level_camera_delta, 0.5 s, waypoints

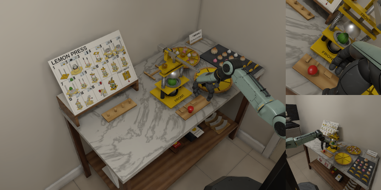R 307 985 971, 6 100 -7, -68 9 73, 48, tips 20 23 149, 30 90 150, 8 90 150, -13 48 79. Base. Camera 1116, -1 71 70, 100 1 0

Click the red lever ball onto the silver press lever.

R447559493509499506499t500500500i500500500m500500500r500500500 B500500500
